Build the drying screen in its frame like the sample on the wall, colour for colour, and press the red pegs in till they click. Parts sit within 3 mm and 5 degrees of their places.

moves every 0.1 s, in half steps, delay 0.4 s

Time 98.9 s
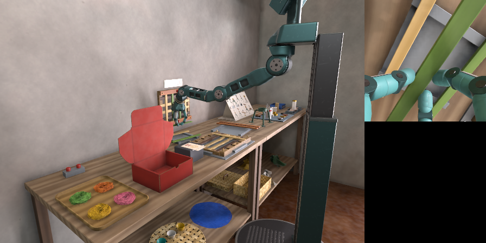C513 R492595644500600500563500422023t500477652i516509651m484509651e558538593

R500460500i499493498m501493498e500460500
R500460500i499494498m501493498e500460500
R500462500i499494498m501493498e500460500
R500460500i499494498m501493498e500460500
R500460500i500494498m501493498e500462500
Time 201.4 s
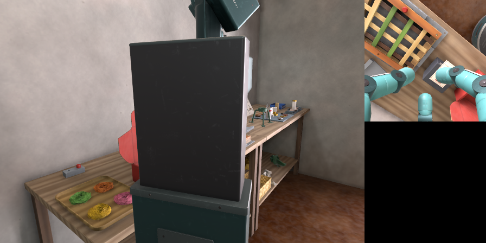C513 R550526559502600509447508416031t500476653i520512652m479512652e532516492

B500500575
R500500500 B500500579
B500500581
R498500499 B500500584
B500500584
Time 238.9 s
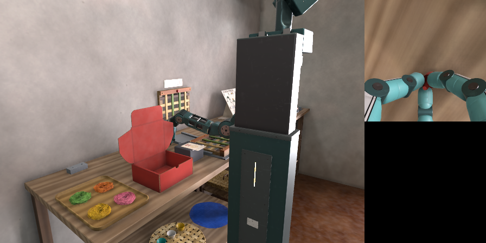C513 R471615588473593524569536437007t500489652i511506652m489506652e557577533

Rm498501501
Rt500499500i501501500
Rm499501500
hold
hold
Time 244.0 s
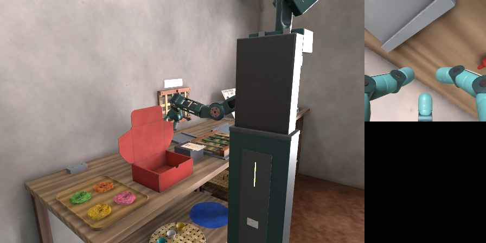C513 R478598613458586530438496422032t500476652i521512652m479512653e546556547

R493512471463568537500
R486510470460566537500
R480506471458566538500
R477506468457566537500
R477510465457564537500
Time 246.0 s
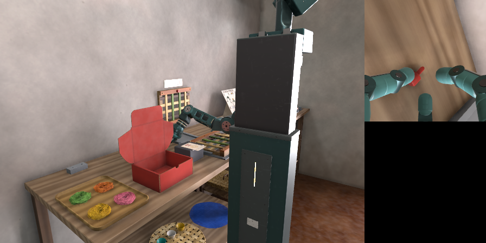C513 R471610589437568537514463592032t500476652i521512652m479512653e561575543

R495520503
R496516502
R497510500
hold
hold
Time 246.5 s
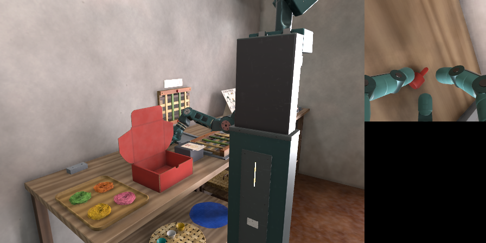C513 R470615590437568537513463592032t500476652i521512652m479512653e560574544

hold
R500500500
R499504502
R499508502
R499508502
R500506500
R500504500
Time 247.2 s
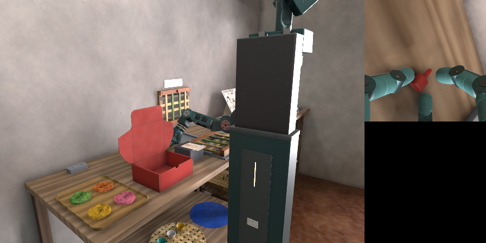C513 R470616590437568537513463592032t500476652i521512652m479512653e560573544

hold
R500504500
Rt500498501
hold
hold
Rt500504500i496498500m505497500
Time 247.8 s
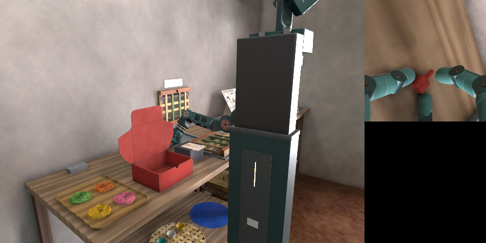C513 R469618590436568537513463592031t500477652i521512652m479512653e560573544

hold
Rt500504500i496498500
Rt500504500i496498500m505497500
Rt500499500i496498500m501500499
Ri496498500m500500499
Ri496498500
Ri496498500
Ri496498500
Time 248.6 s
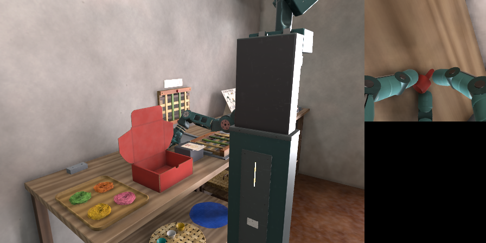C513 R469618590437568537513463592021t500481652i515509652m483510653e560573544

Ri496497500
Ri499499499
Rt500503499i495497497m505497498
Rt500506498i491495494m510494496
Rt500508497i489494494m511494495
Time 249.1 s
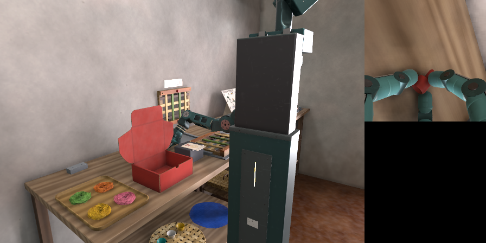C513 R469618591437568537513463592018t500480652i511506653m482510652e560573544

Rt500506498i492495495m508495496
Rt500505498i494497497m506497497
Rt500506497m507496496
Rt500507497i494496497m508495496
Ri493496496m509495495
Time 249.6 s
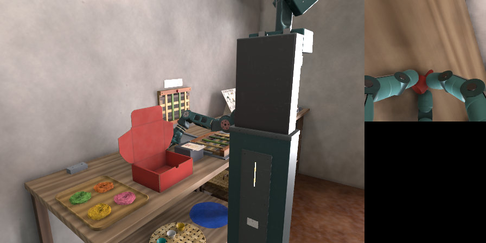C513 R469618591436568537513463592014t500481652i508505651m485509652e560573544

R500500500
R500498500
R500492500
R500484500t500505498i497498499m505496498
R500476500i501500501m505496498
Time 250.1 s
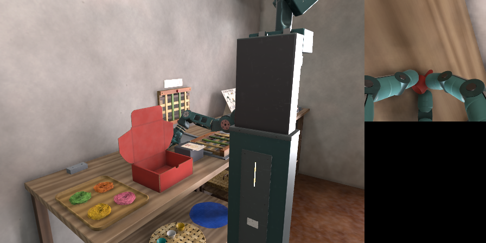C513 R469618591436568537513463592014t500481652i508505651m485509651e560573544

R500468500m505496498
R500468500i501499500m505495497
R500474500i501499500m505495497
R500484500i501499500m505495497
R499492502i501499500m505495497
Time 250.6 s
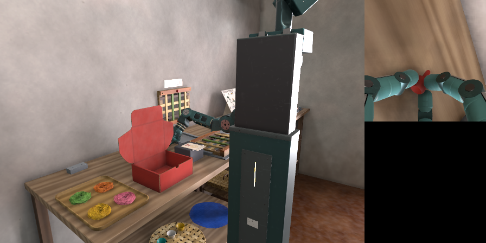C513 R469613590437568537513463592013t500481652i507504650m484509652e560573544

Ri501499500m505494497
Ri501499500m505494497
Ri500499500m505494497
R502498501t500506497i500499500m505494497
R503496503501496498500i500499500m505494497
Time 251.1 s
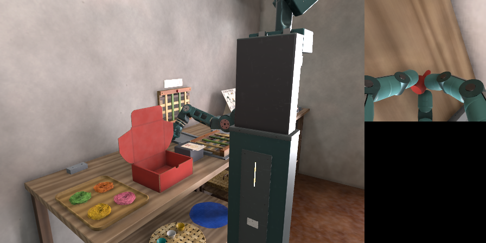C513 R469609591437568537513463592013t500481652i507504650m484509652e559572545

R505490509508490494500i500499500m505494497
R511482522519482487500i500499500m505494496
R515474535526472480500i500499500m505494496
R519472546531464474500i500499500m505494496
R521474553534460471500t500506497i500499500m505493497
R525482554537460471500t500507497i500498500m506492497
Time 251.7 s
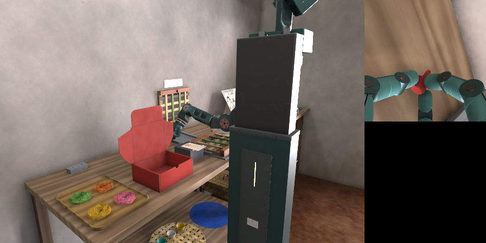C513 R470608592437569536507459591013t500482651i507504650m484509652e558570546

R534492551537458471500t500508496i499498499m507492495
R547500541535458469500i498497499m508491495
R557502534534458471500i498497499m508491495
R563502531534456471500t500508496i499498499m508491495
R564500529534456471500i499498499m508491495
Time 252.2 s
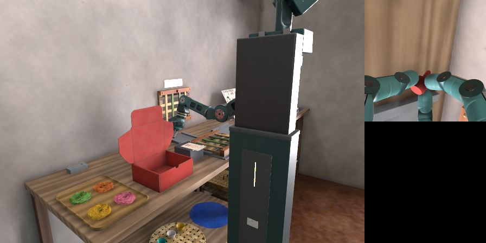C513 R475602604440571537471438573013t500482651i507504651m484509651e554560553

R563498528534456471500i499498499m508491495
R560494528532456470500i499498499m508491495
R557490528532456470500i499498499m508491495
R554488529532454470500i499498499m508491495
R554486526532454470500i499498500m508490495
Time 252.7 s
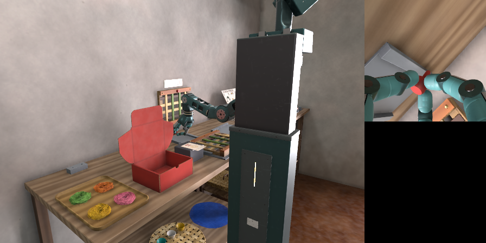C513 R492602614445575537429435526012t500482651i507504650m485509651e558564553

R555482521531454468500i499498500m508490495
R560482512530454470500i499498500m508490495
R562482504530452470500i499498499m508490495
R564484498530452470500i500498499m508490495
R566490492528452469500i500498499m507490495
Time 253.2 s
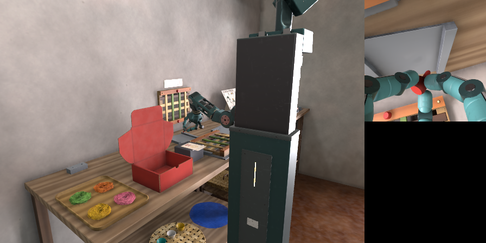C513 R507599622450578538413457474012t500482651i507504651m485509651e564571551

R565502486527452470500i500498499m507490495
R559514484527452470500i499498500m507490495
R553524486525452469500i499498500m508490495
R541526487523456472500i499498500m508490495
R532522490519462477500i500498499m508490495
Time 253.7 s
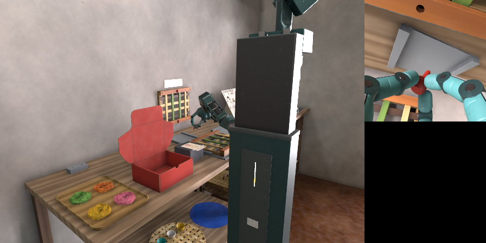C513 R522595623455581539425490434012t500482651i507504650m485509651e573581546

R520516491514472483500i500498499m508490495
R511510496508484491500t500507497i500499500m506492496
R504504498t500505498i501500500m505493497
R500502500501498498500i501499500m505493497
Rt500506498i501499500m505493497
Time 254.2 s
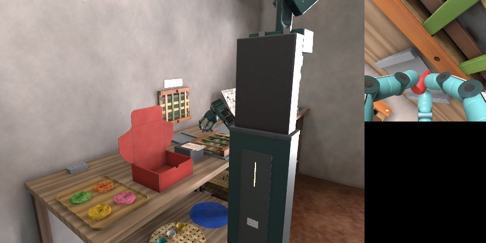C513 R535601619460583539460522411012t500482651i507504651m485509651e585591536

Ri501499500m505493497
Ri500499500m505493497
R501502498499500502500i500499500m505493497
R501506498497500500500i500499500m505493497
R501508498i500499500m505493497
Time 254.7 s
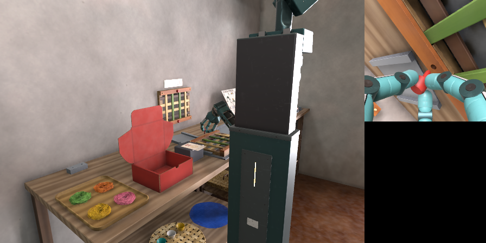C513 R537602619461583539468528409013t500482651i507504651m484509651e587592534

R500510500i500499500m505493497
R498510499i500499500m505493497
R500508500i500499500m505493497
R500508500i500499500m505493497
R500510500i500499500m505493497
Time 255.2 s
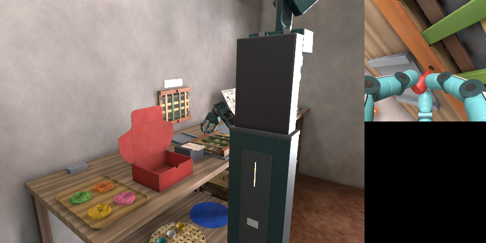C513 R537603619461584538468526409013t500482651i508504651m484509652e587592534

R500512500i500499500m505493497
R500510500i500499500m505493497
R501508498i500499500m505493497
R501510498i500499500m505493497
R500508500t500507497i500499500m506492496
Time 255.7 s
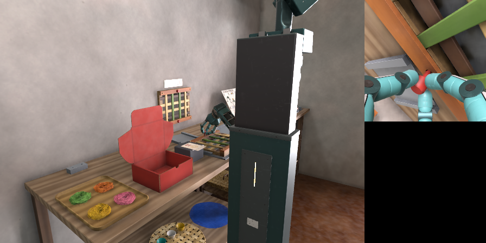C513 R537606619461584538468527409013t500482651i507504651m484509652e588593533

Ri496498497m507492496
Rt500508496i494497496m508491495
Rm508491495
Ri496498498m508491495
Rt500504499i499499500m504495498
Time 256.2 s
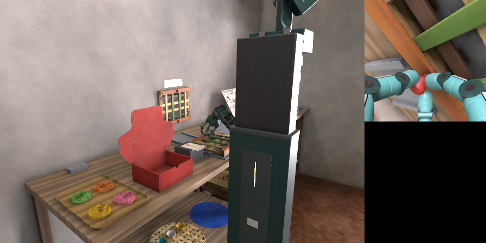C513 R537608618461584538468527409013t500482651i507504651m484509651e589593532

Rt500500501i501500500m500500501
Rt500499500i501501500m499501500
Rt500499500i502501500m499501500
Rt500498499i503502500m498501499
Rt500497499i503502500m498501499
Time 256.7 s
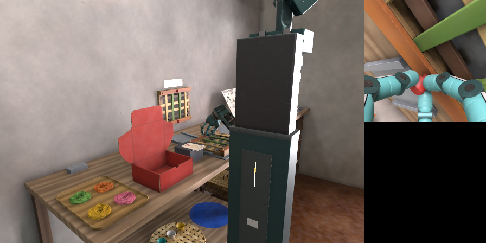C513 R537608618461584538468527409012t500482652i506503650m484509652e589593532

Rm498501499
Rt500498500i506503501m498501500
R500498500t500500501i509505502m499500501
R500494500t500500501i509505502
R500488500498498499500t500500501i507504502m500500501
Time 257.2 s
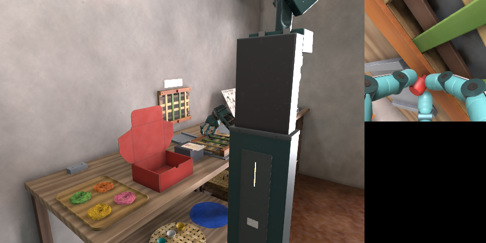C513 R537608618461584538468526409017t500479651i508505649m482510651e589593532

R499482502498498496500
R497480503495498491500
R497476503488494483500
R495476506482490478500
R494480508477488471500t500499500
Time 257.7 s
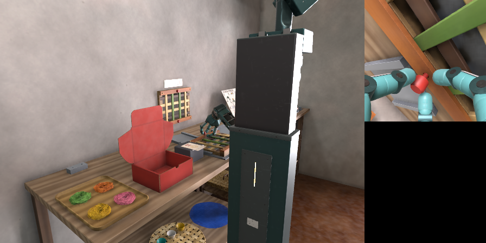C513 R537606618461584537469526409028t500477652i518511652m480511652e588592534

R494486508474486466500
R491490508472484467500
R492494506474486471500t500505500i497498500m504498500
R493496505479488475500t500505500
R497498503484492482500i496498500m504498500
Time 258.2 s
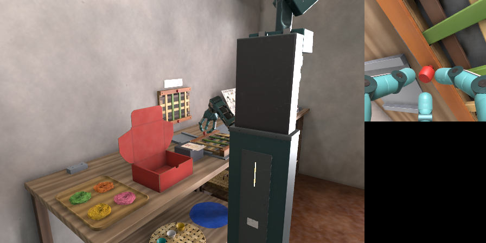C513 R536601619477595522480518404029t500477652i519511652m480511652e578583546

R497500503490494490500t500505500i496498500m504498500
R499502502495498496500i496498500m504498500
Rt500505500i496498500m504498500
R500500500500500500500t500505500i496498500m504497500
Rt500505500i496498500m504497500
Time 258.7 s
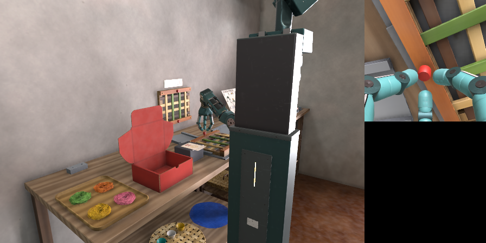C513 R535600620499600501493501400021t500481652i516509652m484509652e570572555

Rt500505500i496498500m504497500
Rt500505500i496498500m505497500
Rt500505500i496498500m505497500
Rt500504500i496498500m505497500
R499504502i495497500
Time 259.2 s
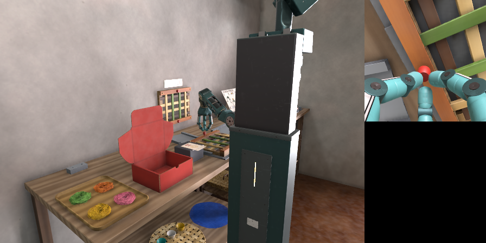C513 R535600620500600500494500400008t500488652i511507652m489506653e570572556

R499508502t500504498i496497498m506497497
R499508502t500506497i494497496m507496495
R500506500m507496496
R500506500i494497497m507496496
R500508500
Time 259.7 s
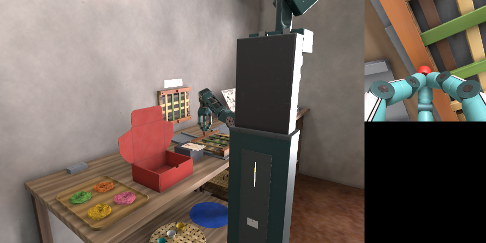C513 R535601621500600500494500400000t500492654i508505654m493504654e570572556

R501510498
R501512498
R503512500
R503514500
R500518500
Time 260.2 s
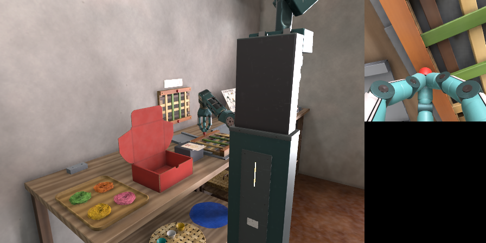C513 R535602621500600500494500400000t500493653i507504653m493504653e570572555

R500520500m506496497
R502522501i495497497
R502522501t500505497
R500522500m505497497
R500524500
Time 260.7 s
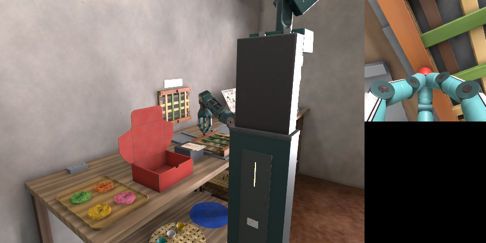C513 R535604620499600501494501400000t500493653i507504653m494504653e571573555

Rt500509495i490494494m510494494
Rt500507497i492495496m509495496
R502522501
Rt500508497
R502518501
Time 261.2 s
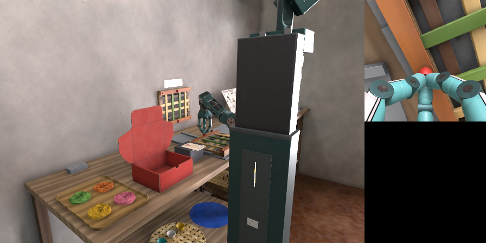C513 R535605620499600501494501400000t500493653i507504652m494504652e571573555

R502510501
R503486497
R505450494
R510416485t500505497i494497497m507496496
R521404468t500492499i506503499m495503498
R522404464t500478500i518511500m482511500
R517408473t500474500i522513500m477513500
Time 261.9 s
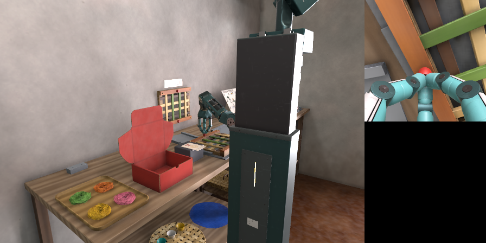C513 R535603620500600500494500400000t500493653i507504653m494504653e570572555

R509426486t500480500
R504454495
R501478498
hold
R500498500
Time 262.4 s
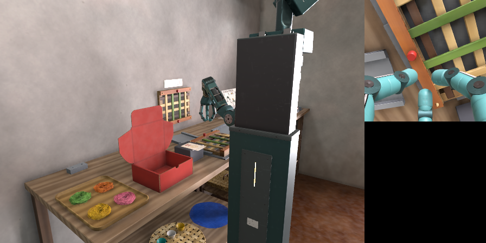C513 R539580614499600501494501400030t500475653i520511652m481511653e568568558

hold
hold
hold
hold
hold
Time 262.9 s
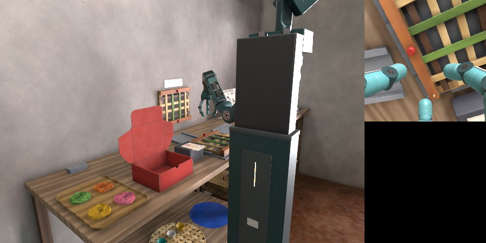C513 R540574613500600500494500400052t500466653i530517653m470517653e566565560

hold
hold
hold
hold
hold
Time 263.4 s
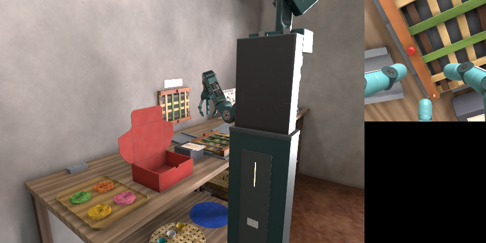C513 R540574613500600500494500400052t500466653i530517653m470517653e566565560

hold
hold
hold
hold
hold
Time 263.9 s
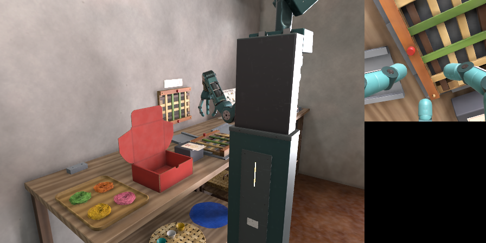C513 R540574613500600500494500400052t500466653i530517653m470517653e566565560

done
